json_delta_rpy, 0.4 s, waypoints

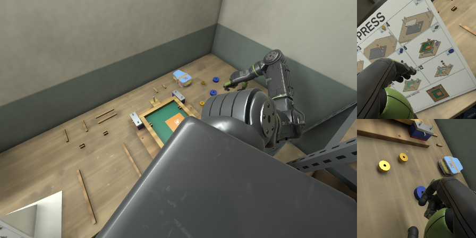R 85 -652 859, 2 -5 -100, 92 39 0, 23, tips 16 21 107, 16 73 107, 6 43 74, -10 40 66, -22 39 60. L 329 357 970, 0 -1 -100, -91 42 0, 96, tips 15 12 123, 21 -106 124, 4 -106 125, -13 -107 122, -28 -104 102. Base. Head -57 57. Camera 56 -59 1384, 29 -45 -84, -84 -54 0

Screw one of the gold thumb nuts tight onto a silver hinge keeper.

{"right": {"position": {"x": -60.1, "y": -43.4, "z": -28.0}, "rotation": {"roll": 2.5, "pitch": 1.3, "yaw": -12.8}, "thumb": {"thumb_x": 0.0, "thumb_y": -0.1, "thumb_z": 0.0}, "index": {"index_x": 0.1, "index_y": -0.4, "index_z": 0.0}, "middle": {"middle_x": 0.0, "middle_y": 0.1, "middle_z": -0.5}, "ring": {"ring_x": 0.0, "ring_y": 0.0, "ring_z": -0.4}, "little": {"little_x": 0.2, "little_y": 0.0, "little_z": 0.1}}, "left": {"position": {"x": 1.0, "y": 0.2, "z": -0.5}}, "base": {"forward": -0.5, "left": -0.4, "turn_left": 0.0}, "head": {"pan": 0.0, "tilt": -0.1}}
